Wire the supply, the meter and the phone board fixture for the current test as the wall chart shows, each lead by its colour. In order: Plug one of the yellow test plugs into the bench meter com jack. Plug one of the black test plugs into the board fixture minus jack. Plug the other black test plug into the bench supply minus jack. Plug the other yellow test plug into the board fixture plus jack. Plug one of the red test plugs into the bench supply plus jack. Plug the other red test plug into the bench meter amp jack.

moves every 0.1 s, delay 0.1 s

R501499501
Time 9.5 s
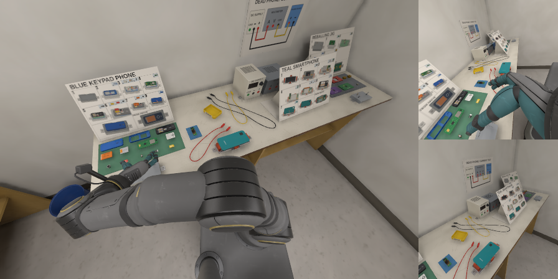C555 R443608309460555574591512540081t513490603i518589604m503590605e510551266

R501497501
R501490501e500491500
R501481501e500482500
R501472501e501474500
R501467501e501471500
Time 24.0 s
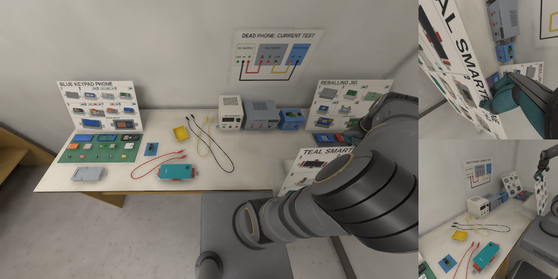C556 R627610310550575457500550587000t512532604i516542605m503543604e548547258

hold
hold
hold
R500499502
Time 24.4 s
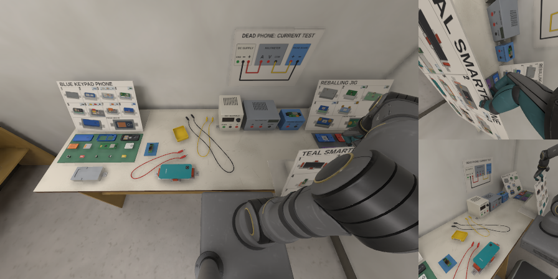C556 R627610310550575457500550586000t512532604i516542605m503543604e548547258

hold
hold
hold
hold
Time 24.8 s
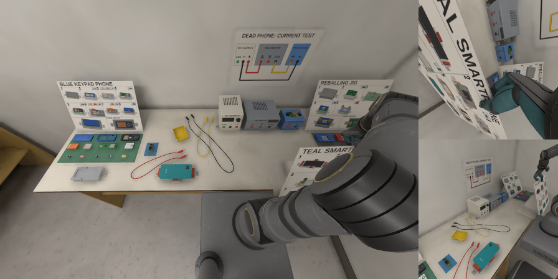C556 R627610310550575457500550586000t512532604i516542605m503543604e548547258

R501499506499501500500
R502499511499502500500e506501506
R503498516500503500500e510501507
R503499516500504499500e512502506
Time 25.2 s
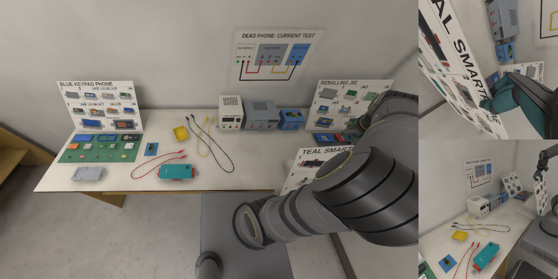C556 R627610312549575456501551586000t512532604i516542605m503543604e548547259

R502499512e510501504
R501500508e506501503
Re503500502
hold
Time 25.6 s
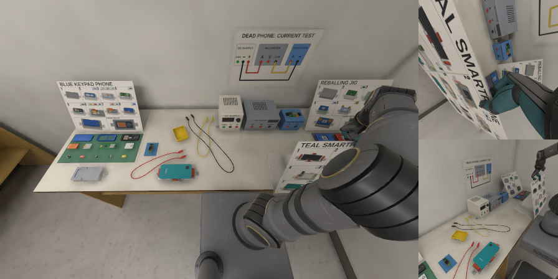C556 R628610315548575454504550586000t512532604i516542605m503543604e552548261

hold
hold
hold
R498499501500501500500
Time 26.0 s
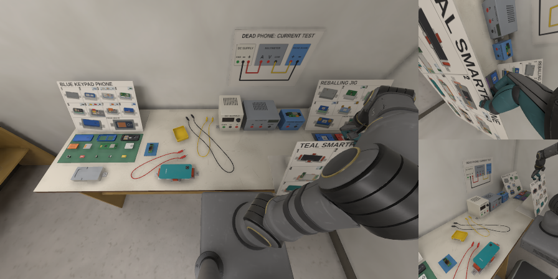C556 R628610315548575454504550586000t512532604i516542605m503543604e552548261

R496500501
R496504501e501501499
R497509501499501500500e506502495
R499513501e511502492
